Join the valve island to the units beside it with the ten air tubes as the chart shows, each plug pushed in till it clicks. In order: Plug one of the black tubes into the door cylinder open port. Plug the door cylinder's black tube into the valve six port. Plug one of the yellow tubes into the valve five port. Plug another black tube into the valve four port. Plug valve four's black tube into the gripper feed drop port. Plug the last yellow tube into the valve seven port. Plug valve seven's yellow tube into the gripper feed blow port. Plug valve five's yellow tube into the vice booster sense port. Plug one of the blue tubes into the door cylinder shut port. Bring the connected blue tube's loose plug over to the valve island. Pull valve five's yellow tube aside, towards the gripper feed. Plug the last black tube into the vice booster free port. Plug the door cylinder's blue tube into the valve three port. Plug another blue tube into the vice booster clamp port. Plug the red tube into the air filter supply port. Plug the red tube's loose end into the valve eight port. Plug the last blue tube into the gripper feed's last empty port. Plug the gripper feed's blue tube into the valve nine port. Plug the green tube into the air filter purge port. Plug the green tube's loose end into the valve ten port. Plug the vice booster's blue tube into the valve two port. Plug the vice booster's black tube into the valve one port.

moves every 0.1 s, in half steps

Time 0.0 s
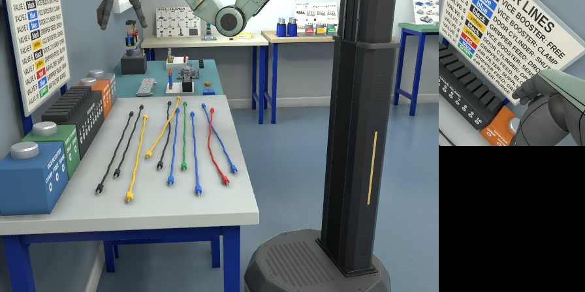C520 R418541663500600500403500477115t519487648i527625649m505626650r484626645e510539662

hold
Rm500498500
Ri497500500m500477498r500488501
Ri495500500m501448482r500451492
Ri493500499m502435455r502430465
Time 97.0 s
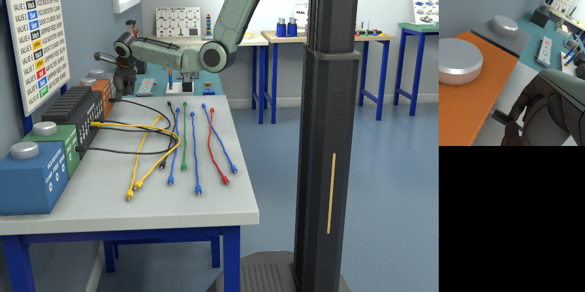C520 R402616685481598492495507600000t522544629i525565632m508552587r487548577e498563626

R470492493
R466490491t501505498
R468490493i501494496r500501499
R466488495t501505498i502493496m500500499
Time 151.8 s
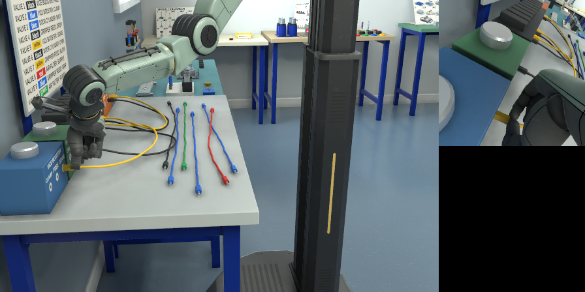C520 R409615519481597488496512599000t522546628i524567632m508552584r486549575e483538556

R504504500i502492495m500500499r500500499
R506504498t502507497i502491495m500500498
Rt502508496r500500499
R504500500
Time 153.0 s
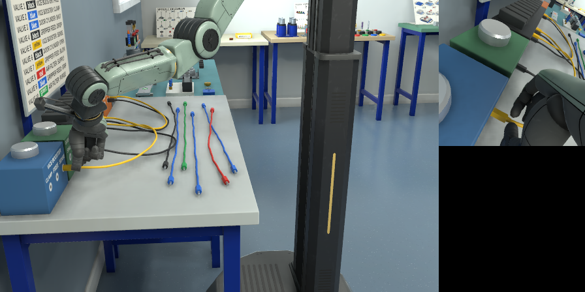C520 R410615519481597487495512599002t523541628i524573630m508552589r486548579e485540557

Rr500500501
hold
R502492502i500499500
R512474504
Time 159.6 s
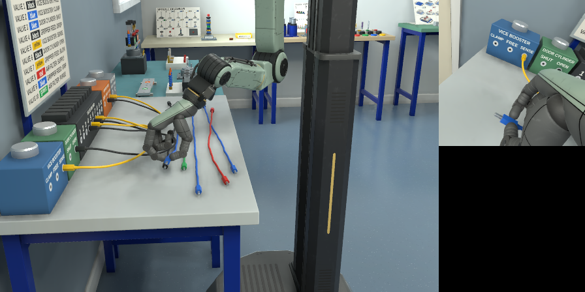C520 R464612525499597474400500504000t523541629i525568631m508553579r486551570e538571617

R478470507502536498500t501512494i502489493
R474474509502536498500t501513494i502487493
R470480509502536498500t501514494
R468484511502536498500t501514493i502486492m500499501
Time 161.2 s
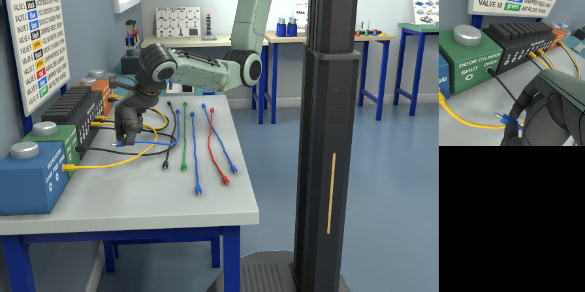C520 R435606536483598486458506591000t522542629i524568632m508554577r486551569e514565584

R466512507500536498500
R466514507500536498500
R468516507500534498500t503520489m500500499r500500499
R474518505498530498500
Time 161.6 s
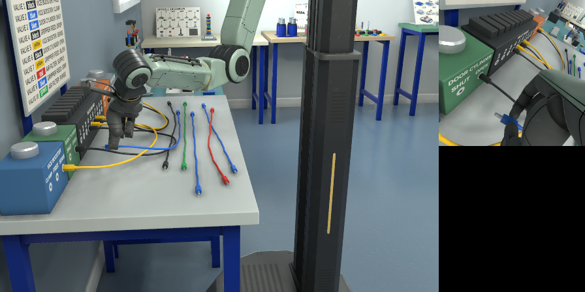C520 R427609537481598491484506599000t522542629i524568632m508554577r486551569e504560576

R476522503498522498500
R474530503500512500500
R478526503500504500500
R490512502
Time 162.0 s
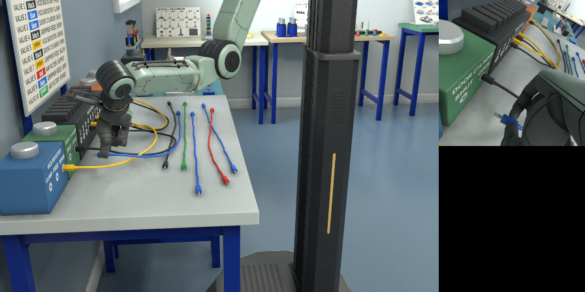C520 R422615538481598493495507600000t522542629i524568632m508554576r486551568e499557573

hold
Rt503516491i504483489m500500499r500501499
R500500500t503512494i503487492m500501498r500501498
R486500500t502509496i502490494
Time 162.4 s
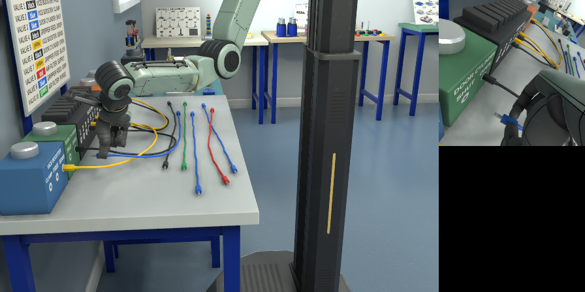C520 R422615538481598492495507600000t522542629i524568632m508554575r486552567e498557573

R462502499
R448502498500498502500m500499501r500500501
R450500498t502510495i502489493
R466498501t502513494i503487492
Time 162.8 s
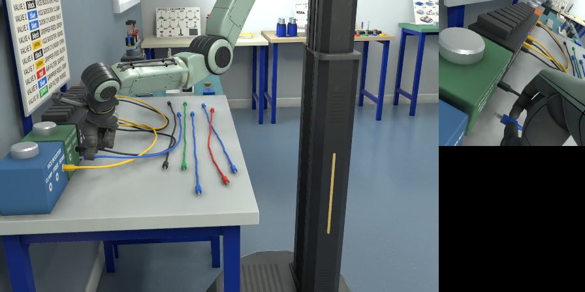C520 R412615538481598492494507600000t523542629i524568632m508554575r486552567e492553570

R486498502t502515492i503485490
R498498500t502514493i503486491
Rt501509495i500490493
R500500500
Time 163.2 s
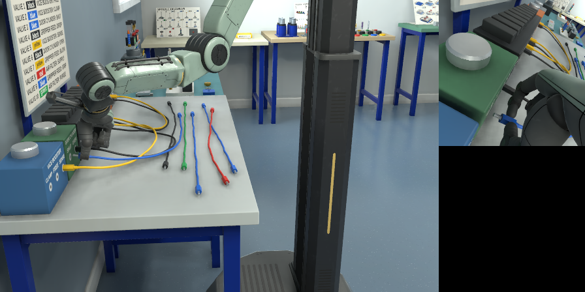C520 R410615538480598492494507600000t523542629i530567631m508554575r486552567e491552570

Ri497490494
Ri500490494
hold
hold
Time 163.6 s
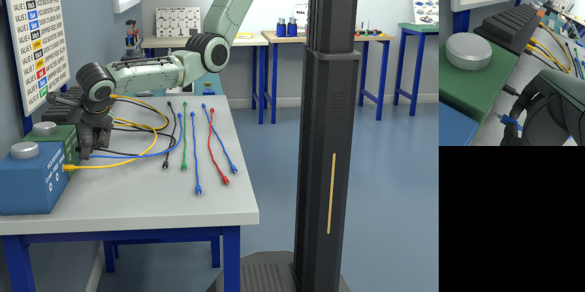C520 R410615538480598492494507600000t523541629i524567631m508554575r486552567e491552570

hold
hold
hold
hold
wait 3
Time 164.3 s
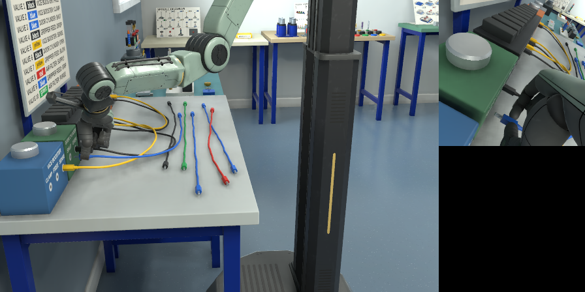C520 R410615538480598492494507600000t523541629i524567631m508554575r486552567e491552570

hold
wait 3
R494500500
R488500500
R486498500
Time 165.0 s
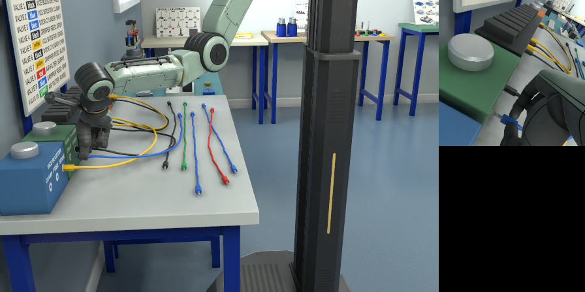C520 R409615538480598492494507600000t523541629i524568631m508554575r486552567e490551569

R486498500
R488500500
R488500500
Rt502511496i502489494
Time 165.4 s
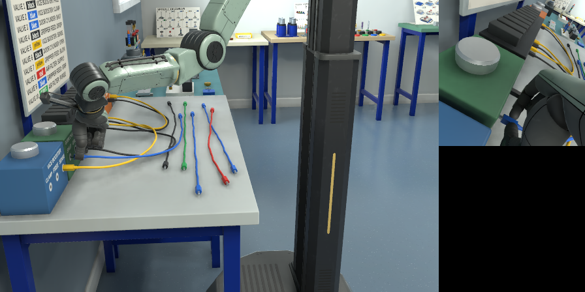C520 R407615538481598492494507600000t522541629i524568631m508554575r486552567e488549568

Rt503513494i503487492r500499500
Rt503515493i503485491
Rt503517492i503484489
Rt503518490i502481487
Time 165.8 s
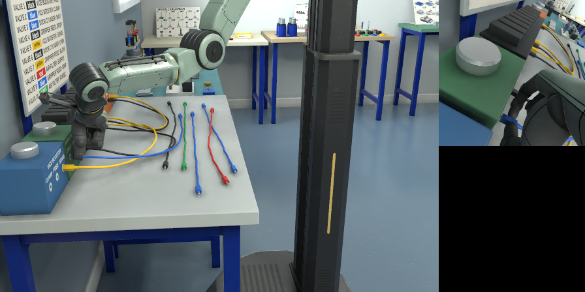C520 R407615538481598492494507600000t523542629i527568632m508554575r486552567e488549569

R496496498t503520489i502480486
hold
R498500500t504520489
Rt504517492i504483489r500501499
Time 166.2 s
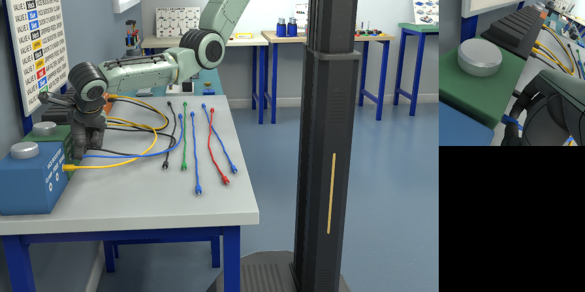C520 R406615537480598492494507600000t522542629i524568632m508554575r486551567e487549568

R498500500t504512494i503487492m500501498r500501498
R496500500t503509496i502489494m500501499r500501499
R494500500t501504498i501495497
R494500500t499500500i499500500m500499501r500499501
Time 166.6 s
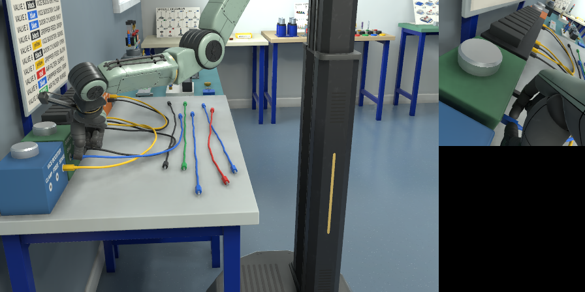C520 R406615538480598492494507600001t522542629i524568632m508555574r486552566e487549568

Rt500499500i500501500
Ri500501500
Rt500498500i500501500
Rt500497500i499503500
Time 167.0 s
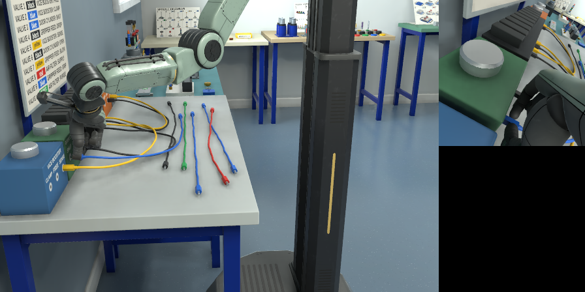C520 R405615538480598492494507600002t522540629i524569632m508554575r486551567e487549568

Rt500494500i499508499m500499503r500499503
Rt500496500m500498508r500497507
Rt501498500i500504499m500498509r500497508
R502500500t501501500m500499509r500498508
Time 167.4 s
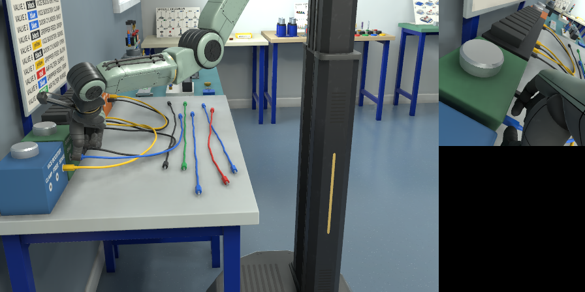C520 R405615538480598492494507600009t522536629i523577631m508552582r486549573e487549568

R516502501i500499500m499501507r500500506
R534504499t500501500r500500504
R530504501500502498500
Rm500500501r500500501
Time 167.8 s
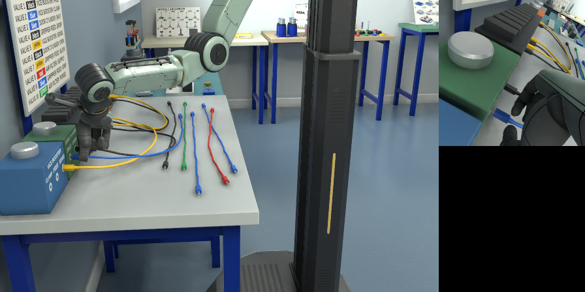C520 R410616537481598492494507600008t522537629i523576631m508552588r486548579e490551569

R500500500500500500500m500500501r500500501
Ri500499500
Rt500503500i501495500
Rt500504500
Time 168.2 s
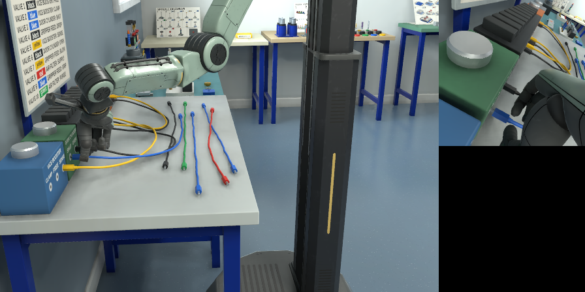C520 R410616537481598492495507600007t522537629i524575631m508552589r486548580e490551569

Ri501495500
Ri501495500
Rt500502500i500495500
Rt500503500i500495500
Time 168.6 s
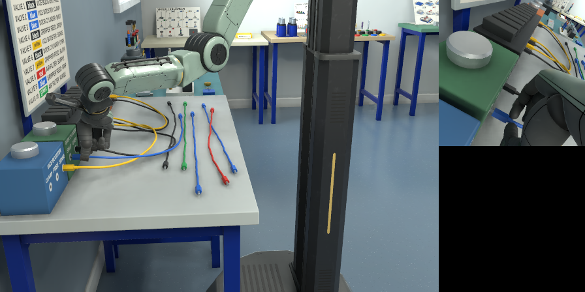C520 R410616537481598492495507600000t523541629i525568631m508552589r486548580e490551569

Rt500504500i500495500
Rt500504500i500499500
Rt500504499
Rt500502498i501497498
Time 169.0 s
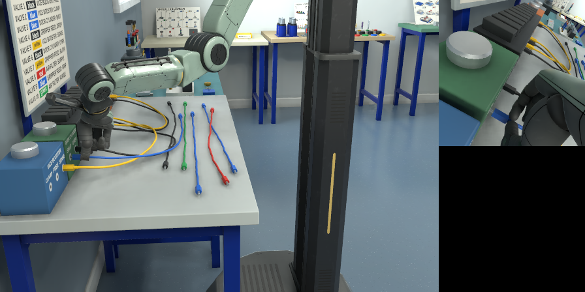C520 R410616538481598492495507600000t522545629i525567632m508552589r486548580e490551570

Rt500503498i501494497m500500499r500500499
Rm500500497r500501498
R490498500r500501497
R478494499
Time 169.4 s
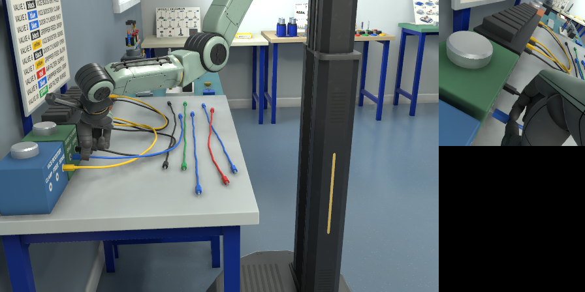C520 R410616538481598492495507600000t522545629i525565631m508553587r486549578e490551569

R472490495m500500499
R466488489m500500499r500500499
R468490491
R468488495
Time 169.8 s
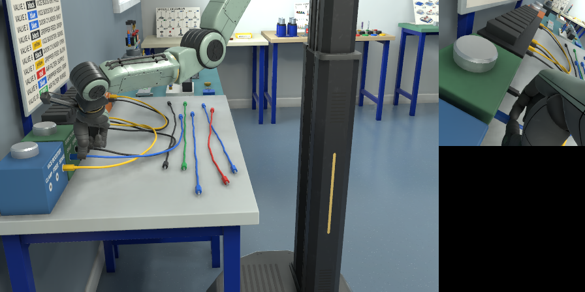C520 R408615537482598493495506600000t522547628i524567632m508553586r486549576e487549568

R468490501
R466494507i501493496
R468498507t501502499
R472502503i502493496m500500499
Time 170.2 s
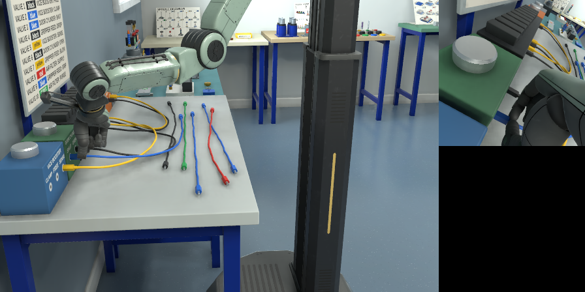C520 R408615538482598493495506600000t522545628i525566632m508552586r486549576e488549568

R486504500t501504498r500500499
R502502498t501505498i502493496m500500499
R506502500
R504502498t500507497i501492496m500500499r500500499
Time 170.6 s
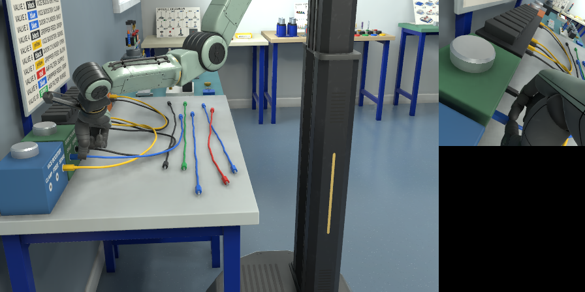C520 R409615538480598492495507600000t523545628i526565631m508552585r486549575e489551569

hold
Rt500508496i501491495m500500498r500500498
Rt501509495i502490494
R502500498m500500498
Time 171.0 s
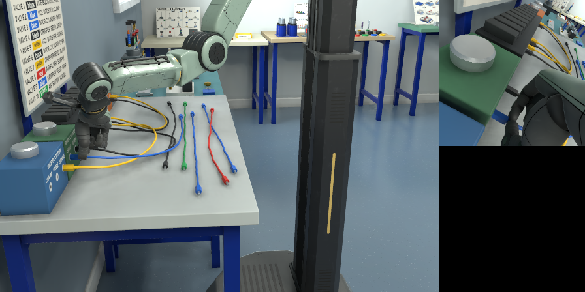C520 R409615538481598492495507600000t523545629i526565632m508553583r486549573e489551569

R502500498t501510495i501489494
R500500498t500509495i500490493
R500500500t500504498i499496496m500500503r500500502
Rt500497500i499506499m500500503r500499505
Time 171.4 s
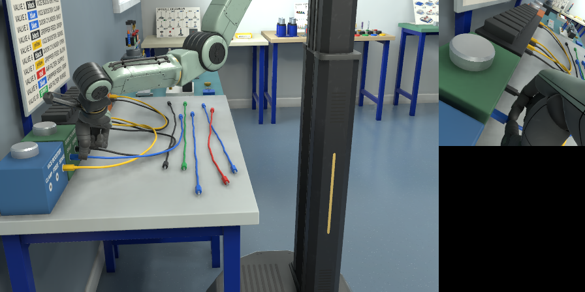C520 R409615537481598492495507600000t523545628i526565631m508552582r486549573e489551569

Rt499494500i498509499m500500507r500499506
Rt499492501i498510500m500500503
Rt499495500i499506500m500500503
Rt500498500i500502500m500500502
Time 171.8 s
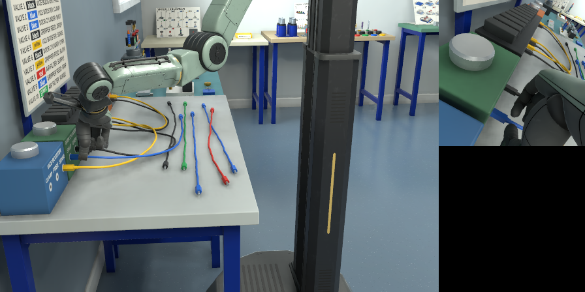C520 R409615537481598492495507600006t522539629i524574630m508552588r486548579e490551569

hold
R504492502i500499500
R514472506
R523460517498502502500
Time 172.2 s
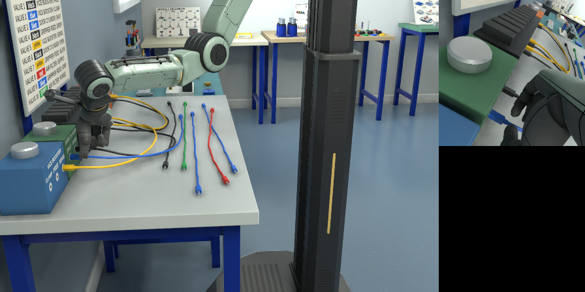C520 R411612538481598492495507600006t522538629i524574630m508552589r486548579e491552570

R533460533498504508500
R536464547496504510500i500501500
R540476563496506512500t500496500i499504500
R543488583495510516500i499505500
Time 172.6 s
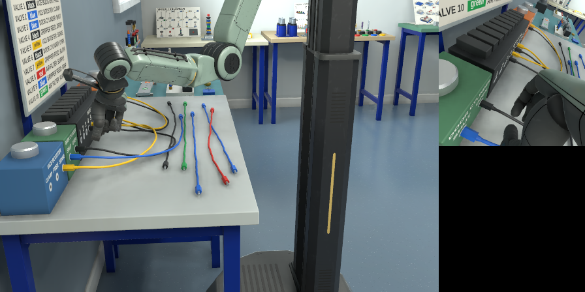C520 R418605547474596489497510599007t522538629i524575630m508552590r486548579e501560580

R543498593496512514500
R539500589498514510500
R532502575500512508500
R526502561
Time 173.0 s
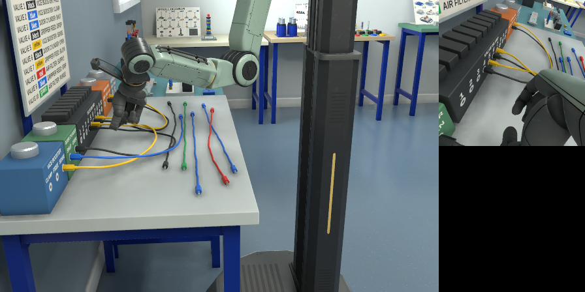C520 R426604566464593489505513599012t522534629i523579630m508552590r486548579e514568594

R517500539502502502500
hold
hold
hold
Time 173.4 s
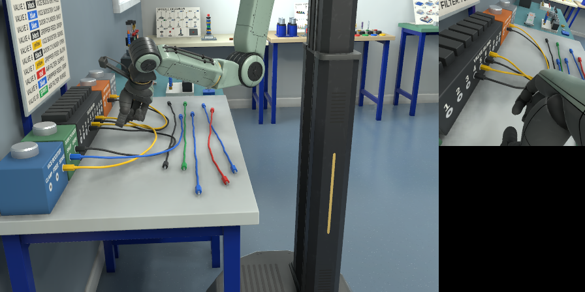C520 R428604571463592490506513599012t522534629i523579630m508552590r486548579e518569597

hold
R500496500
R502482500e500482500
R500464500e500464500
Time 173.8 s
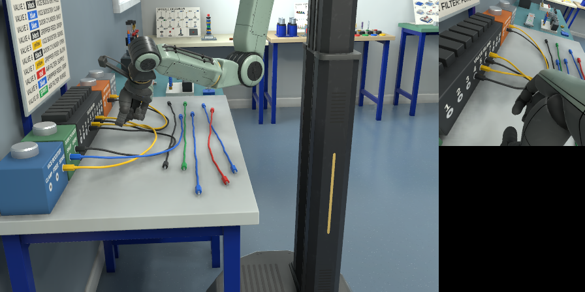C520 R428602571463593490506513599012t522534629i523579630m508552590r486548579e517567597

R500452500e498456500
R500450502e498458498
R500456500e498460500
R500466500e500460500
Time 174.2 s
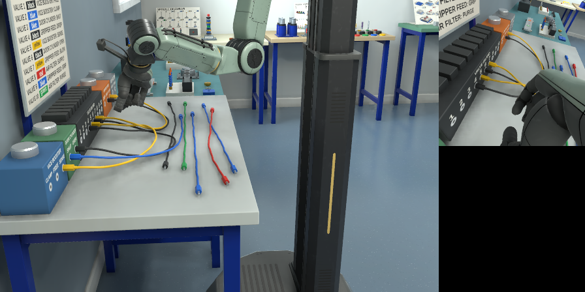C520 R428592571463593490506513599012t522534629i523579630m508552590r486548579e517558597

R500480500e502464502
hold
hold
hold
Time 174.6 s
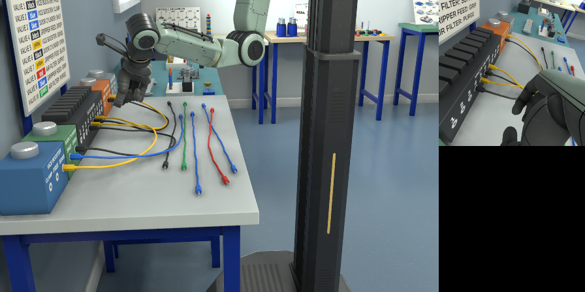C520 R428590571463593490506513599012t522534629i523579630m508552590r486548579e518553597

hold
R500498500
R507500516500502500500
R519506545500504500500
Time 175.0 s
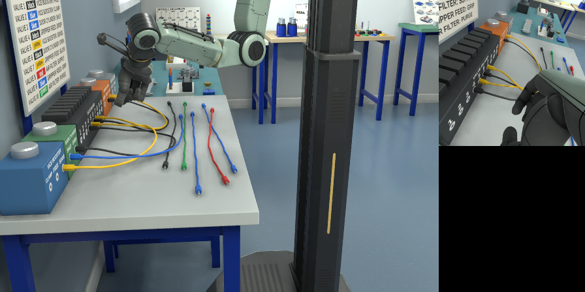C520 R429590574463593491507513599012t522534629i523579630m508552590r486548579e518554598

R530510571500510500500
R539514587502518500500
R541516595504524502500
R541518595506526502500
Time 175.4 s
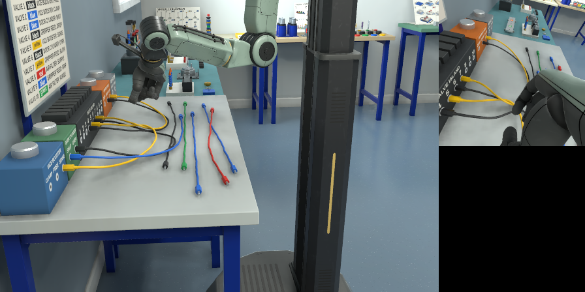C520 R437593593462592497520512597012t522534629i523579630m508552590r486548579e528555606

R541518593506526500500
R541518593506528498500
R541516595504528496500
R541516597504528496500
